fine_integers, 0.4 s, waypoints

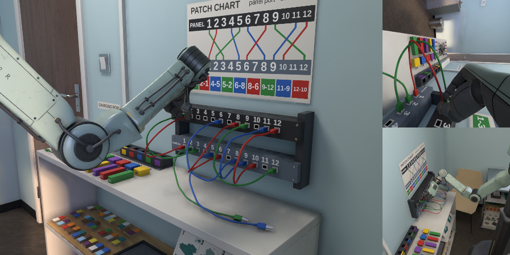R 197 671 236, 2 75 -66, -100 3 1, 0, tips 23 42 148, 21 70 150, 8 53 85, -13 49 76. Base. Camera 698 -254 411, -45 87 -20, 89 45 0
19713,67053,23559,-16831,17405,7735,46,2280,4217,14773,2143,7045,14950,817,5301,8531,-1340,4859,7552,0,0,0

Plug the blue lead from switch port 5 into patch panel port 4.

21052,63214,26086,-16568,17373,7714,971,1859,3524,14902,2042,7644,15062,818,5296,8813,-1343,4831,7961,-19,1,-3
